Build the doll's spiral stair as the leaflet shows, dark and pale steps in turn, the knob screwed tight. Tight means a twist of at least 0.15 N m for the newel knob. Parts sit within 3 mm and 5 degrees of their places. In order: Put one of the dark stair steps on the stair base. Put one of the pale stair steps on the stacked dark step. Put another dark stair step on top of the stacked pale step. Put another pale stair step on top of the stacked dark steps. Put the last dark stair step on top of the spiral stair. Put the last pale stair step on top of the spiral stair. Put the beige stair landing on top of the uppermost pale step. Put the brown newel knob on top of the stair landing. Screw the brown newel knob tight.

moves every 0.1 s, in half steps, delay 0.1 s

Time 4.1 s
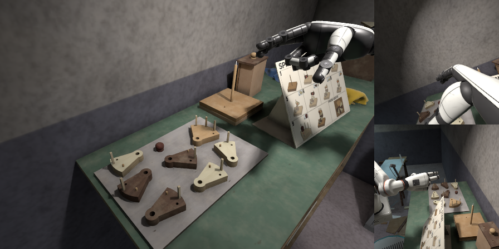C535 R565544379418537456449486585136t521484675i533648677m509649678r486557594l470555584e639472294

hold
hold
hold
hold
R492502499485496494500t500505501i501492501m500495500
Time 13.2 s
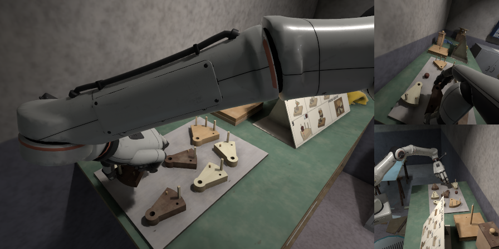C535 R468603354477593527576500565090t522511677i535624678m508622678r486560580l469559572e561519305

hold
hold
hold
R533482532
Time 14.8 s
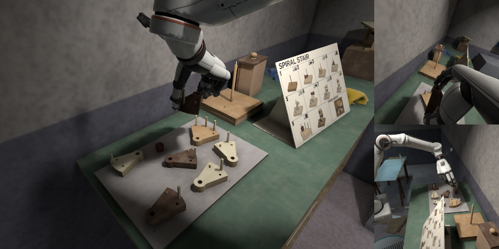C535 R509575398478595524572499569090t522511677i535624678m508622678r485561579l469559572e594487318

R573464577502496499500t501523499m502490499
R573464577500496497500
R572468578500496497500t501522499i496487500m502491499
R571470581502496499500
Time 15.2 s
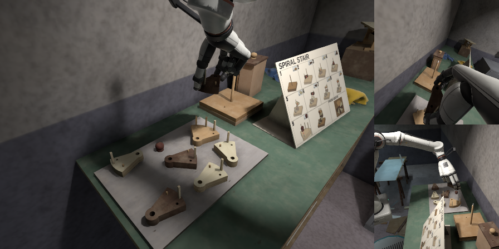C535 R524568415477595522569500572090t522511677i535624678m508622678r485561579l469559572e604482321

R571472581502496499500
R570472582502494499500
R570476582502494499500t501524498m502490498
R568482584502494499500
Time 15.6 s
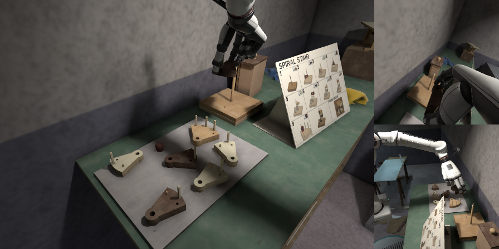C535 R539563433477595521566499575091t522511677i534624678m508622678r485561579l469559572e611480324

R566488583502494499500
R551502572502494499500
R535516554502494499500
R517514530
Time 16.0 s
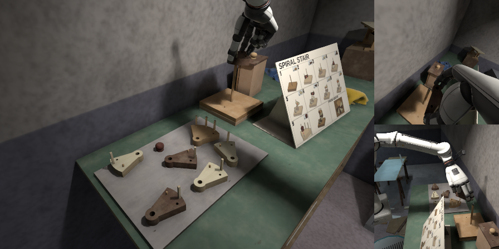C535 R551560449477595519562499578090t522511677i534624678m508622678r485561579l469559572e614481330

hold
R500498497503500500500
Rt501522498m502490499
hold
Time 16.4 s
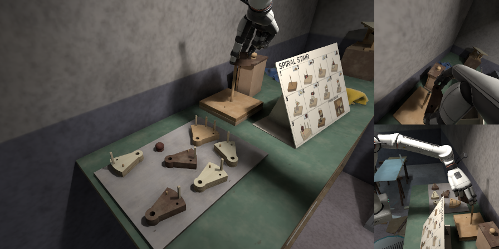C535 R554563455477596519560499580090t522511677i534624678m508622678r485561579l469559572e614482332

hold
R502498499
hold
R500498497t501521499m502491499
Rt500520499i496487499
hold
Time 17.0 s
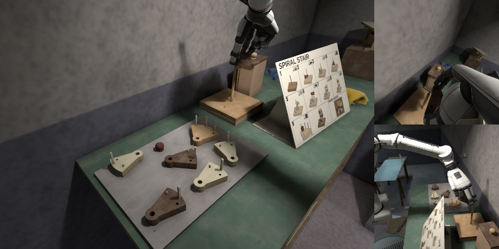C535 R554563454477595519560498580091t522511676i534624678m508622678r485561579l469559572e614482332

hold
R488502502t501519499i497489500m502492499
R474504506i497490500
R474508506t501518499m503493499
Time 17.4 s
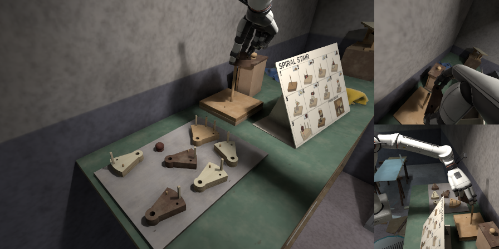C535 R553563455477595519560498580091t522511676i534624678m508622678r485561579l469559572e614483332

R485510504500498500500i497489500
R494516500t500517499
R499520498
R500522497
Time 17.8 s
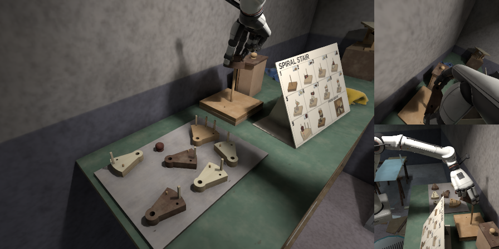C535 R549566456477596519560498580091t522511676i534624678m509622678r485561579l469559572e611485335

R502520499
R503512497
hold
R500498497
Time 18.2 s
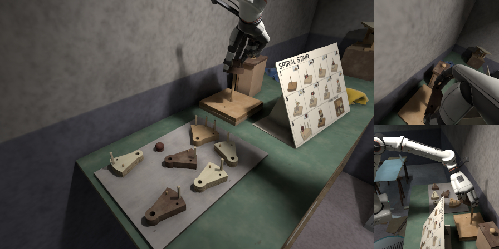C535 R549571456477596519560498580091t522511676i534624678m509622678r485561579l469559572e610485336

hold
hold
R500532497
R500566497
R502586499
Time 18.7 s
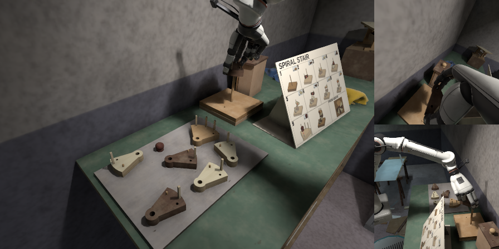C535 R549573456477595519560498580091t522511676i534624678m509622678r485561579l469559572e610486336

R503580497t502517500i496489500
R502580496
R502580496
R502580496500502500500t501519499i496488500m502492499
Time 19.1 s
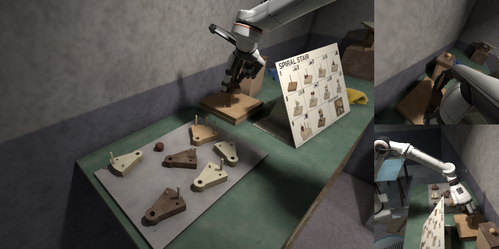C535 R549591456477596519560498580091t522511677i534624678m509622678r485561579l469559572e606489341

R500576497t501522499i496486500m502490499
R502556496
R502536496
R502518496
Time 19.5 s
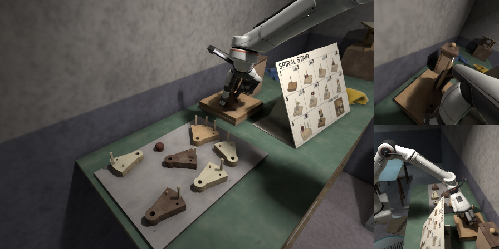C535 R549608456477596519560498580091t523511677i534624678m509622678r485561579l469559572e602494345

R502516496
Rt500523499i496485500m502489499
hold
R502502499
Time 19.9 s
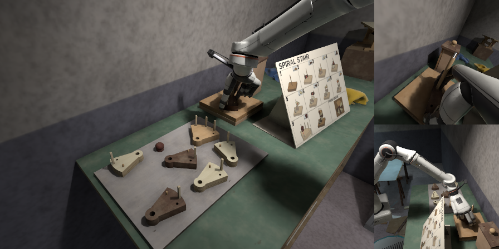C535 R549611456477596519560498580091t523512677i534625678m509622678r485561579l469559572e602495346

Rt500523498i496484500
Rt500525498m502488499
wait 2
R502500496502496499500
R499500496502492499500
R496500493500486500500
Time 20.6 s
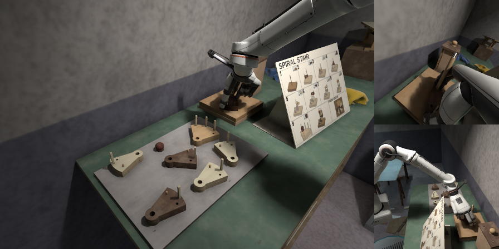C535 R549611456477596519559498581090t523512677i534625678m509622678r485561579l469559572e602495346

R492500491500482500500
R489500491500478500500
R488500489500474500500t496523497i496483499
R488500489500472500500
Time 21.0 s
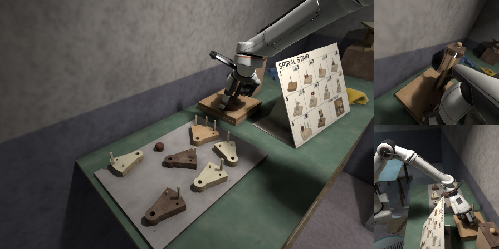C535 R548611455475596516549498587090t526512677i534625678m508622678r485561579l469559572e603494345

R491500489500470500500t494523498
R491500489498472501500t493521499i497486500m504489499
R492500491498476501500t492519499i497487500m504491499
R492500494500480500500t492517499
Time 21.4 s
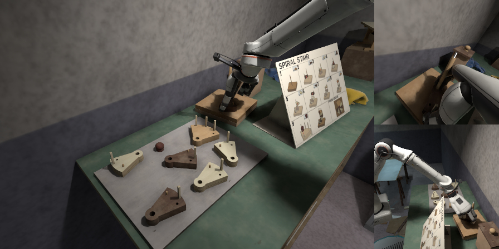C535 R546611454473596512534498594090t525512677i533626678m508622678r485561579l469559572e606492345

R495500494500484500500i497485500
Rt494519498
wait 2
Rt497510500i499492500m502495500
Rt500500501i500500501m500499500
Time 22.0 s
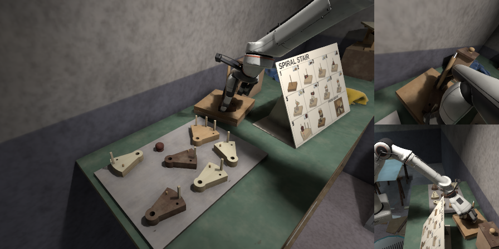C535 R545611453473596510528497596091t523512677i533626678m508622678r485561579l469559572e607491345

Rt500499500i500501500m500501500
Rt500499500i500501500m501502500
Rt500498500i499501500m501502500
Rt500497500i499502500m501502500
Rt499492500i500506500m501507500r500500504l501498504
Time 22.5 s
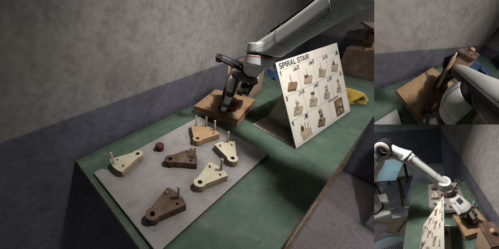C535 R545611453472596510526498596096t523510677i533629678m507625678r485561579l469559572e607491345

Ri501506500m502507500r500498505l500498504
Ri501505500m502506500r500497510l501497508
Rm501501500l500499505
R500486497t499500500m500498500r500500505l501500504
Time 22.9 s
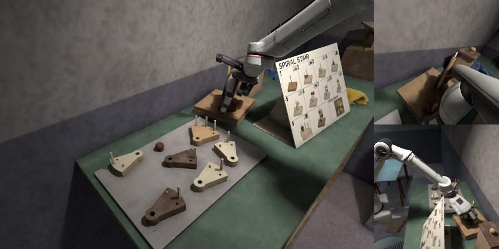C535 R545611453472595510526498597110t522503677i533636678m509633678r485558586l469557577e607491345

R500464497r500500503l501500502
R506434500i501499500r500500503l501500502
R517408501500502497500l500500502
R519394507499504496500i500498500r500499502l500500502
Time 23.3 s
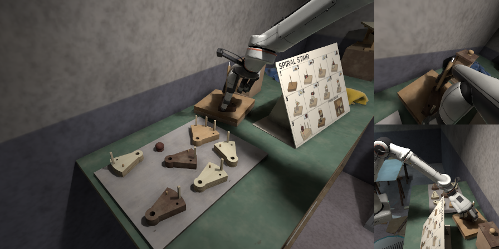C535 R545607453472595510526498597110t521502677i533636678m509631678r486558591l469556582e609489342

R509392516499504496500i500497500
R490396522497504497500i499496500l501499501
R467398523497504497500l501499501
R444414511499504496500t500496500i500502500m500503500
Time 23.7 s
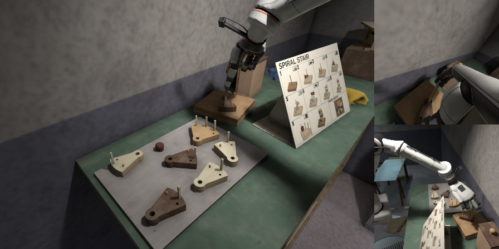C535 R546582456474596510529498596108t521502677i534632678m509631678r486557594l469556584e613485337

R423434492
R413456472500502500500m500503500
R410474453
R414486442501500502500
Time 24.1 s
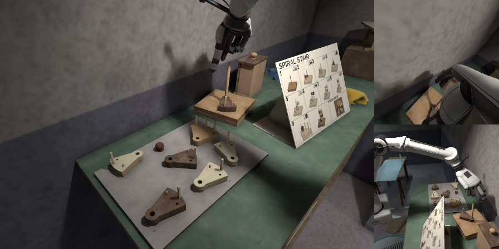C535 R531568455476597509531499595114t521499677i534634678m509634678r486557594l470555585e607488338

R417496434
R421504428503498503500
R422510424501498504500
R428516422
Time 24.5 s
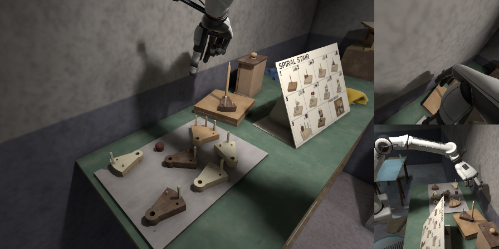C535 R513567441475596511532498595115t521498677i534634678m509634678r486557594l470555585e600489334

R431518422500498503500
R436522421500500503500
R436524418500500503500
R437526417500500503500
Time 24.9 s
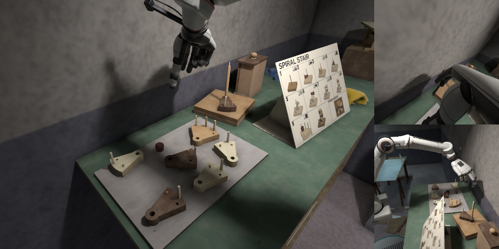C535 R497571424473596511532498595115t521498677i534634678m509634678r486557594l470555585e594490329

R439530416500500506500
R443534414
R446534418500502503500
R446538418500504503500
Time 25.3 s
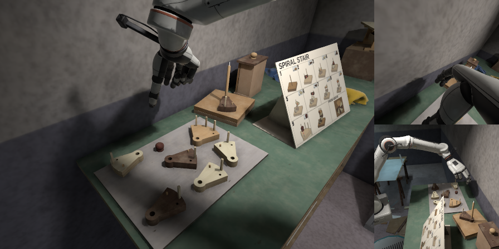C535 R485577408471595512532498595115t521498677i534634678m509634678r486557594l470555585e587493323

R449542418501504504500
R453548417501504504500
R457552421501506504500
R458560423500508503500
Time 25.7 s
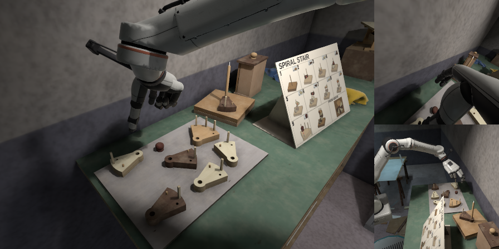C535 R471587388469594514536498593115t521498677i534634678m509634678r486557594l470555585e579498318

R463566429500512503500
R474570441500514506500
R485568460501516504500
R495548478500512503500
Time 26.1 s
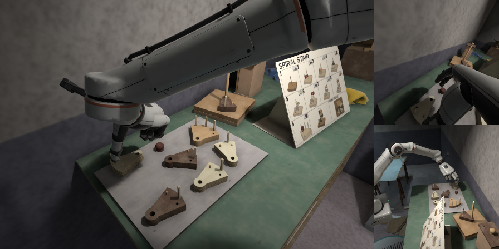C535 R463602373468593518544498590115t521498677i534634678m509634678r486557594l470555585e569508312

R498522491
R503502500
hold
hold
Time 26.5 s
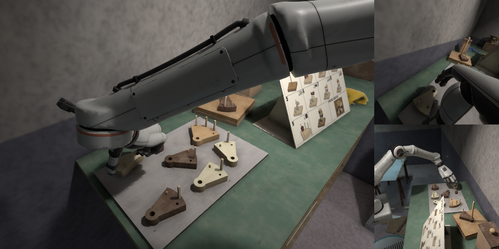C535 R462609370468593520549498587115t521498677i534634678m509634678r486557594l470555585e565512311

hold
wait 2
R503496503
hold
hold
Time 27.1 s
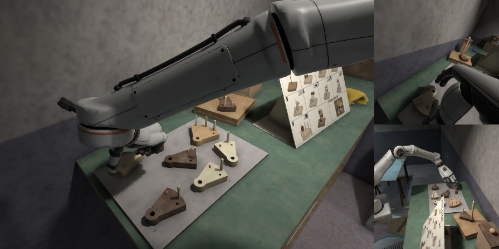C535 R462608370468593519549499587115t521498677i534634678m509634678r486557594l470555585e565512311

hold
R498518513501502502500
R493538522501504502500
R496548517500504500500
R500538506
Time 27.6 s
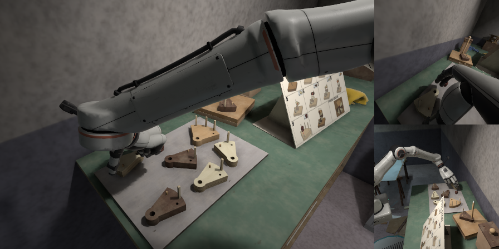C535 R461612373468593520550498586115t521498677i534634678m509634678r486557594l470555585e563516312

R503520500
hold
hold
Rt500501500i500497500m500497500
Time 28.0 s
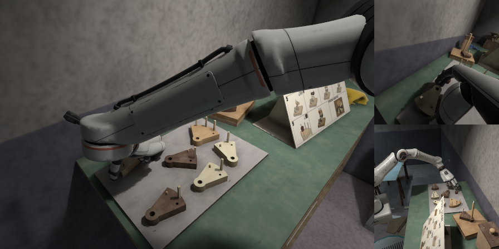C535 R461618373468593521551498586115t521498677i534634678m509634678r486557594l470555585e562519313

Rt500507500i500492500m500491500
Rt500510500i500488500m500488500
Rt500510499i500490500m500490500
Rt500508499i500495500
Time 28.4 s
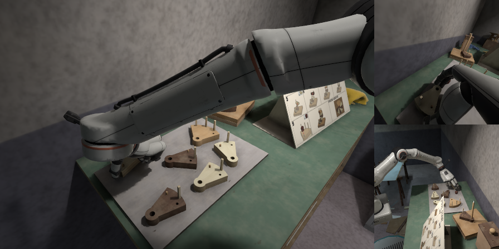C535 R461618373468593521551498586097t521506677i534624678m509624678r486557594l470555585e562519313

Rt500505500r500501499
Rt501521500i499489500m500490499r500501496l501501497
Rt502536498i498481499m500483497r500500496l501501496
Rt502536497r500500496
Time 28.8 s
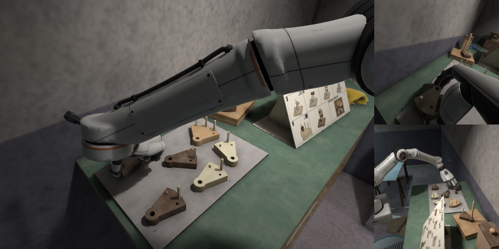C535 R461618373468593521551498586092t521509677i534623678m509621678r486557592l470556583e562519313

Ri498479498m500482497r500500496l501501496
Rt502533497i498480499m500484498r500500496
Rt502531497i498482499m500485498r500501496l501501497
R503492500t502528498i498483499m501487498r500501496l500501497
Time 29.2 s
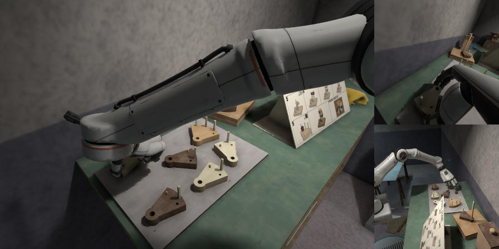C535 R461618373468593520551499586090t521509677i535622678m508619678r486557587l470557578e562519313

R503466500t502526498i498484499m501489498r500501496l500501497
R503434500t502524499i498485500m501490499r500501496l500501497
R502406499t502523499i498486500r500501497l500501497
R503404500t502522499i498487500m501491499r499501497
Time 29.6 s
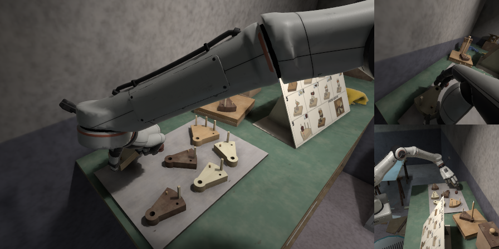C535 R461609373468592521551498586091t521508677i535622678m508619678r486558582l470559574e564516313

R501436502r499502498
R501476502t501523499
R501500502r500502499
hold
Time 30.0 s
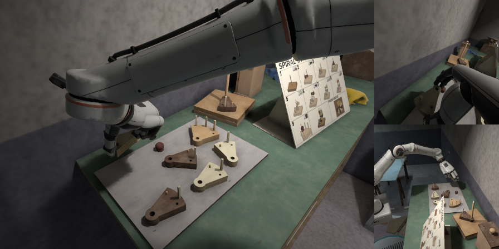C535 R461598373468593520551499586091t522508677i535622678m508619678r486560580l469559573e566511312

hold
hold
R523472533499484498500
R546448566497468497500
R563434583497462497500
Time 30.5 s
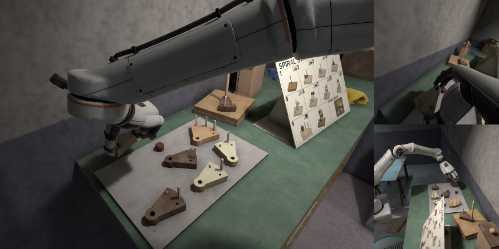C535 R462597375468593519547498588091t522508677i535622678m508619678r486561579l469559572e568508313

R566442578497462497500
R566446575499464496500
R572448575500466497500
R575452573500466497500
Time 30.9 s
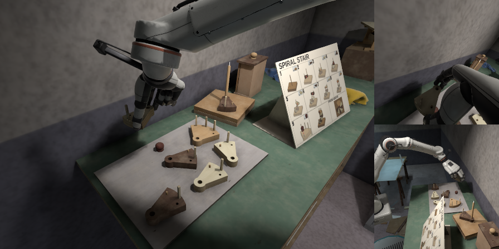C535 R473586390467594509523499597091t522508677i535622678m509619678r486561579l469559572e586492319

R579456572500466500500
R578460570500466500500
R579464569502468499500
R576468564502472499500
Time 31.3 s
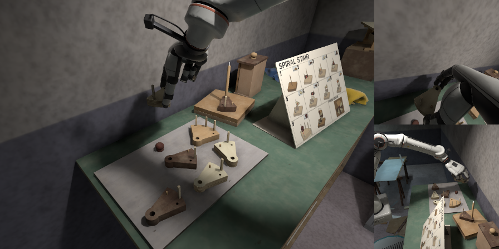C535 R491575407467594499493498600091t522508677i535622678m509619678r486561579l469559572e602484323

R570472558500474500500
R564476553500476500500i497486499
R561478550500478500500
R563480549500478500500
